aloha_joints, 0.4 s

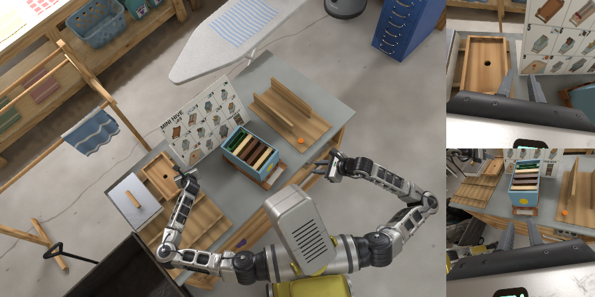R joints 49 53 -32 130 -96 72 2, 407 -106 1096, 37 67 -65, 88 -48 0, 27. L joints 61 75 -73 98 -142 48 63, 555 464 960, 72 25 -65, 33 -95 0, 30. Torso joints 436. Base. Camera -118 105 2486, 44 10 -89, -11 -98 -16
[1.073, 1.308, -1.282, 1.714, -2.479, 0.837, 1.091, 0.27, 0.858, 0.933, -0.561, 2.270, -1.680, 1.259, 0.032, 0.24, 0.436, 0.000, 0.000, 0.000]

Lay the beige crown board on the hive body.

[1.066, 1.059, -1.318, 1.259, -2.576, 0.791, 1.198, 0.27, 0.853, 0.934, -0.561, 2.271, -1.683, 1.255, 0.030, 0.24, 0.437, 0.000, 0.000, 0.000]
